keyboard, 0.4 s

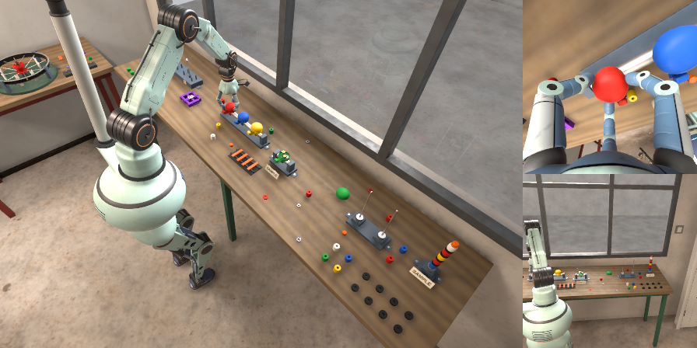R -148 933 1234, 1 100 1, -35 1 -94, 50, tips 0 -33 146, 29 17 146, -28 15 146. Base. Camera 1021, 0 76 64, 100 0 0

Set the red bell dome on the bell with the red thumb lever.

> d1 r8 s1 q7 x2 thumb 0 -10 3 index 12 5 3 middle -12 6 3
